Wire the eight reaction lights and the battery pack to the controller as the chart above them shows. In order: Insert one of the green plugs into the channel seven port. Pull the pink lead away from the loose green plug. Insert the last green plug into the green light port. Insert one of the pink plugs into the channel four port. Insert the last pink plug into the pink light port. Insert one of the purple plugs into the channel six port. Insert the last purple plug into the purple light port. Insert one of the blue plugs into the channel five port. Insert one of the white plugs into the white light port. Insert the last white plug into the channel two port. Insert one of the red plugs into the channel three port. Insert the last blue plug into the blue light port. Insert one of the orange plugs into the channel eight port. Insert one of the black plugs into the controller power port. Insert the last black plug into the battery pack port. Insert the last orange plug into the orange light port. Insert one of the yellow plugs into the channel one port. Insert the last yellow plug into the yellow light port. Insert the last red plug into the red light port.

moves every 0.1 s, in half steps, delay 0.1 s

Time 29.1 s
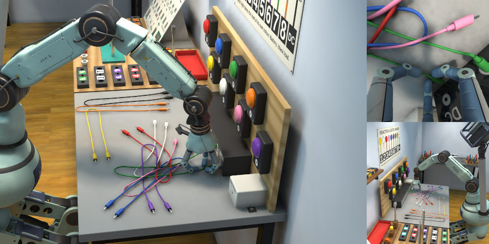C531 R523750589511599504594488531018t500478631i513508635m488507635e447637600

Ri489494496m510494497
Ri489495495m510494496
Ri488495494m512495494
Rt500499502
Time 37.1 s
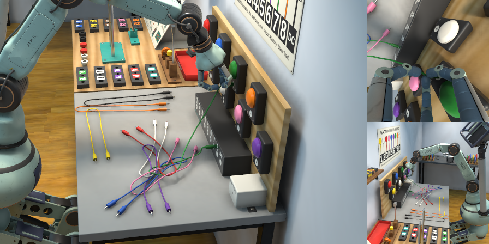C531 R537692621546588510586453518010t500477633i508500636m492500636e424615612

Rt500502499i513512495m487512495
Rt500501499i516514494m484514494
R498494501i516515494m483515494
R498494501i507506500m493506500
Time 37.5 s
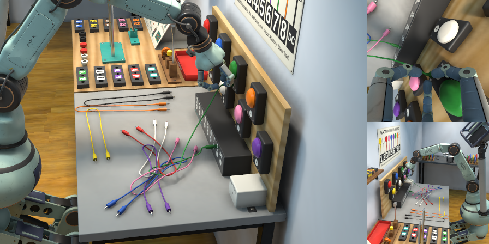C531 R536692621546588510586452518030t500478633i521512630m479512630e423615612

R495482498t500499500i500500502m500500502
R488468496i497497503m503497503
R470452495
R457446493
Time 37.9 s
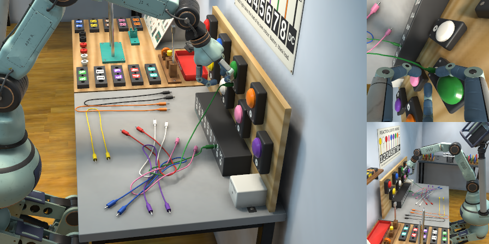C531 R533685621547588510586452518031t500477633i521512633m479512633e419612611

R449474501497490503500
R446512510495478509500
R446534515490462513500
R442542516484446515500
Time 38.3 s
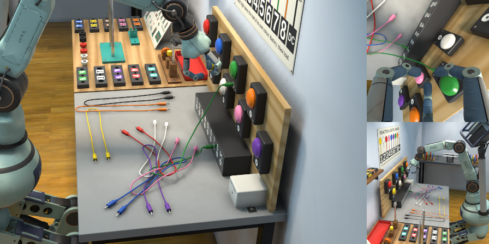C531 R521685622540590513584457534030t500477633i520511633m480511633e411608611

R445550513480440514500
R451558511479440512500
R464566506478440511500
R476570499477438507500
